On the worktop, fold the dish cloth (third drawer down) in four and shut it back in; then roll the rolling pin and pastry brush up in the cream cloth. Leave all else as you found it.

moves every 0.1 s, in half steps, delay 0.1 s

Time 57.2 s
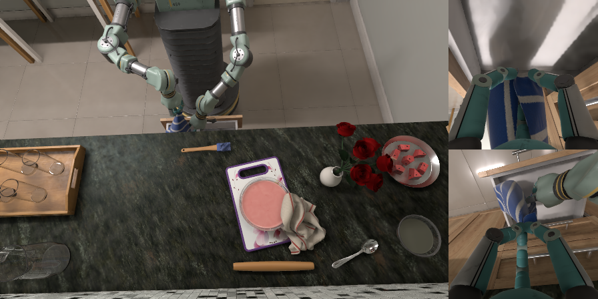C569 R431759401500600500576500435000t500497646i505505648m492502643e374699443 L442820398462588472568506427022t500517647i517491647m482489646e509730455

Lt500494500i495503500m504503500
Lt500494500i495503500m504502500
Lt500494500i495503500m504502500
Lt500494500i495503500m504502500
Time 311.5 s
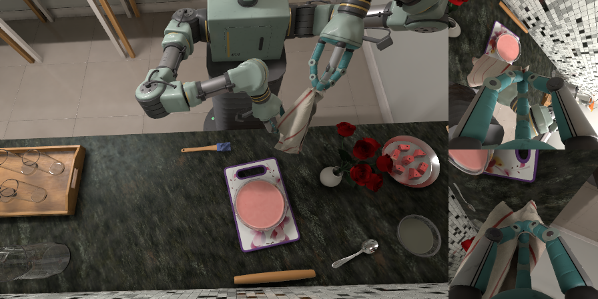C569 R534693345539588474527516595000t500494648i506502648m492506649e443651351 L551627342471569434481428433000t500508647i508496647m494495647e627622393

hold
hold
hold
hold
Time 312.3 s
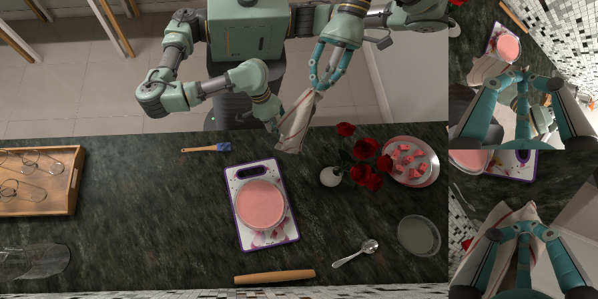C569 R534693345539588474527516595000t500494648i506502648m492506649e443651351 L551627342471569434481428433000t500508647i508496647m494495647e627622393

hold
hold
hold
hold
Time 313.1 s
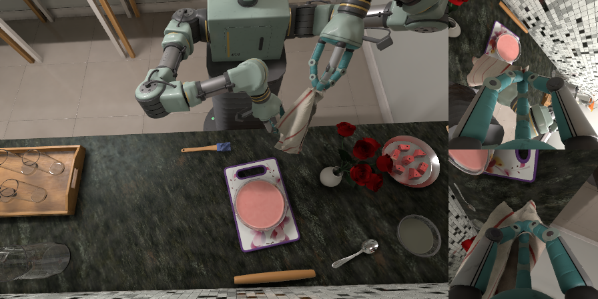C569 R534693345539588474527516595000t500494648i506502648m492506649e442651351 L551627342471569434481428433000t500508647i508496647m494495647e627622393

hold
hold
hold
hold
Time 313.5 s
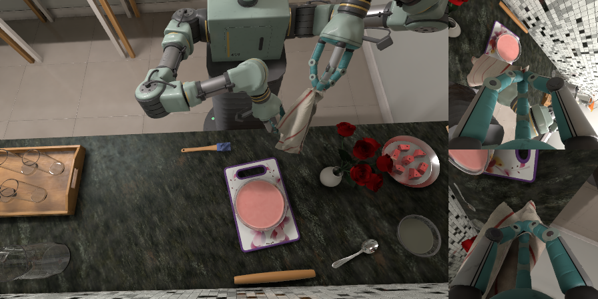C569 R534693345539588474527516595000t500494648i506502648m492506649e442651351 L551627342471569434481428433000t500508647i508496647m494495647e627622393

hold
hold
hold
hold
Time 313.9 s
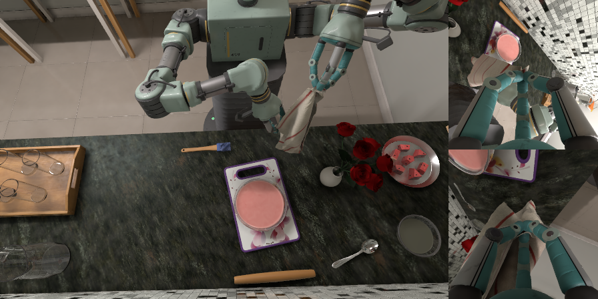C569 R534693345539588474527516595000t500494648i506502648m492506649e442651351 L551627342471569434481428433000t500508647i508496647m494495647e627622393

hold
hold
hold
hold
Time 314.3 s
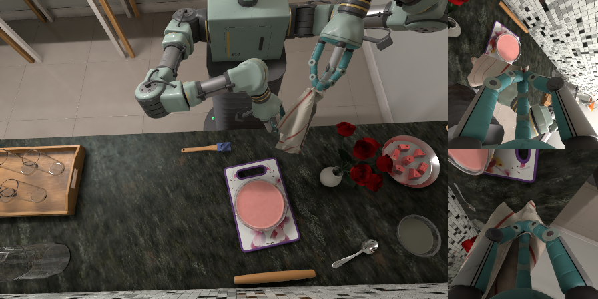C569 R534693345539588474527516595000t500494648i506502648m492506649e442651351 L551627342471569434481428433000t500508647i508496647m494495647e627622393

R491492505499498502500 L498498506502496501500
R482486508500494504500 L497500507506492502500
R463472513499488508500 L497502514510480508500
R444458521499482513500 L494506519516470513500
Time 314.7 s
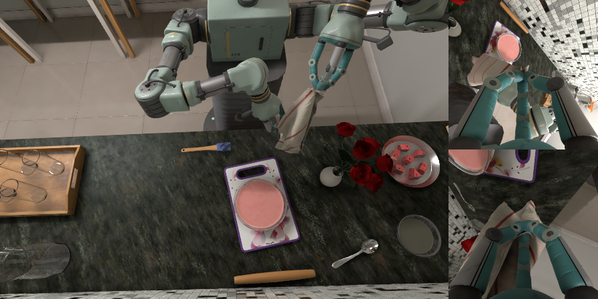C569 R534692345539588474526516595000t500494648i506502648m492506649e442650352 L551627342472570434482429432000t500508647i508496647m494495647e626622393

R425442526500476515500 L494510526523458518500
R412430532499472519500 L493512529528450522500
R404424535500468522500 L494514532529446524500
R402422536499466523500 L494516532531444525500
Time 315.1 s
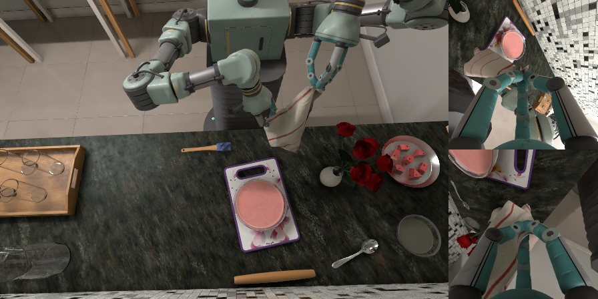C569 R524685348535591478514518597000t500494648i506502648m492506649e435644355 L551629345478574437502436423000t500508647i508496647m494495647e624619393

R405424538499466523500 L496518533531442525500
R408430537500468522500 L496520533532442523500
R417440536503470520500 L494528536533440520500
R426452535503470520500 L493536538534440518500
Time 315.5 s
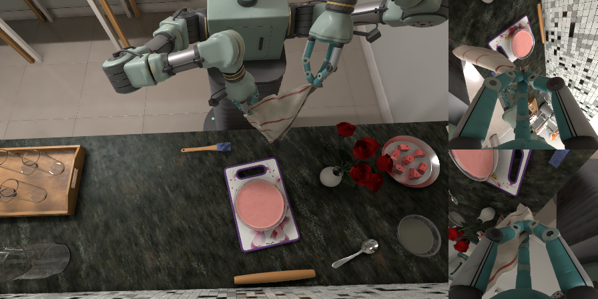C569 R509674353527595483495519598000t500494648i506502648m492506649e425634362 L551632350485582444534451420000t500508647i508496647m494495647e620616392

R438466536505472519500 L490548541533440513500
R447476535506474517500 L488556541534440511500
R453482533506476517500 L487560542535440510500
R454484534506476517500 L487562542538440508500
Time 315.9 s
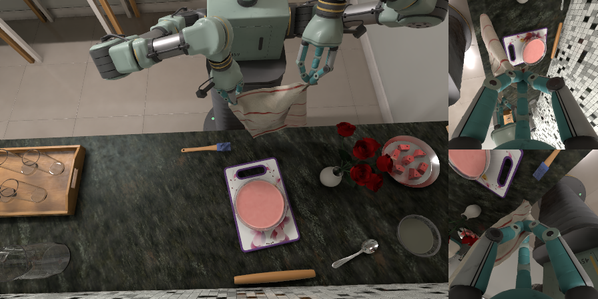C569 R498668359520597488478516596000t500494648i506502648m492506649e419628368 L550640356494590456562469428000t500508647i508497647m494495647e616615389

R454486534508476518500 L489564545538440508500
R456486534508474518500 L489564545538440508500
R456486534508476518500 L490564546536440508500
R459486533507476516500 L489562543535440510500
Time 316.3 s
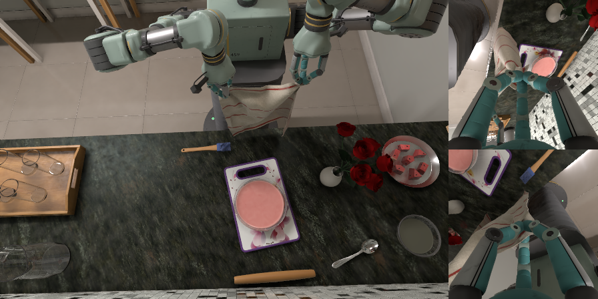C569 R490666364510599495462509592000t500494648i506502648m492506649e416624373 L548651364501597477586487451000t500508647i508497647m495495647e612619381

R461488532507478516500 L491558539533444509500
R465490529506480513500 L492552536529450507500
R471492523504484510500 L495538528524462505500
R481494516503490508500 L496526520516474504500
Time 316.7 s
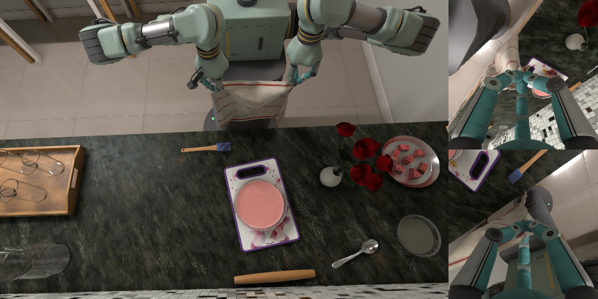C569 R484664368504600498452503588000t500494648i506502648m492506649e414622375 L546660369501600492596497474000t500508647i508497647m495494647e611626376

R489494511502494505500 L497514514510484502500
L499506508
L500500504502498501500
hold
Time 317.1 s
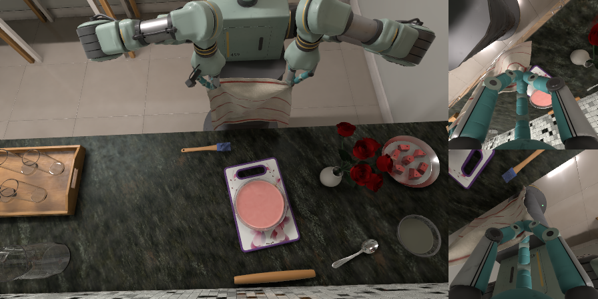C569 R481664370500600500448500586000t500494648i506502648m493506649e414621376 L546663372500600500599500485000t500508647i508497647m495494647e611630373

L499498502
hold
hold
hold
